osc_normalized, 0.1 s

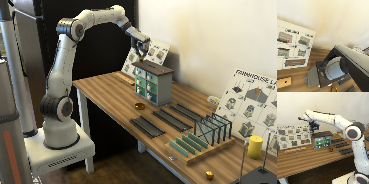R 671 238 232, 2 2 -100, 80 -60 0, 0, tips 26 60 174, 23 77 176, 9 64 89, -14 61 79, -31 60 72. Base. Camera -217 -1162 694, 48 78 -39, 85 -53 -2

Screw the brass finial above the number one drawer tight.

[0.009, 0.006, -0.003, 0.000, 0.000, 0.000, 1.00, 0.000, 0.000, 0.000, 0.000, 0.000, 0.000, 0.000, 0.000, 0.000, 0.000, 0.000, 0.000, 0.000, 0.000, 0.000, 0.002, 0.002, 0.001]
